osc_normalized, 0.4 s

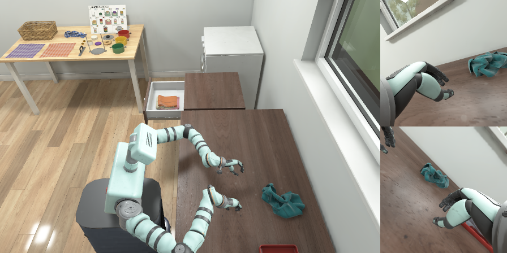R 606 -144 907, 10 8 -99, 99 0 10, 26, tips 12 20 104, 18 59 105, 3 59 105. L 681 91 886, 50 -28 -82, -82 -44 -36, 20, tips 13 -23 104, 18 -56 105, 3 -56 105. Base. Camera 414 -838 2169, 0 72 -70, 100 -3 -3

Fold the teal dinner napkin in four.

[0.000, 0.000, 0.000, 0.000, 0.000, 0.000, 0.36, 0.000, 0.000, 0.000, 0.000, 0.000, 0.000, 0.000, 0.000, 0.000, 0.184, -0.105, -0.061, -0.212, -0.208, 0.232, 0.49, 0.000, 0.000, 0.000, 0.000, 0.000, 0.000, 0.007, 0.002, -0.001, 0.000, 0.000, 0.000]
